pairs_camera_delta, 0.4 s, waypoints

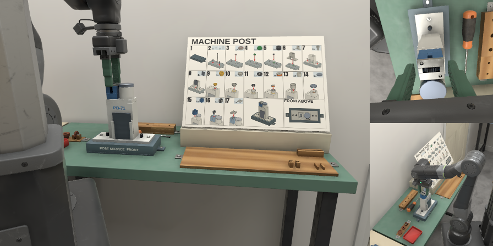R -205 -120 756, 2 96 28, 14 -28 95, 46. Camera 303, -1 -96 -28

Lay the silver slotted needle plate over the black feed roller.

position x=+0 y=-12 z=-4 rotation rx=+0.0 ry=+0.0 rz=-0.1 grip=-2
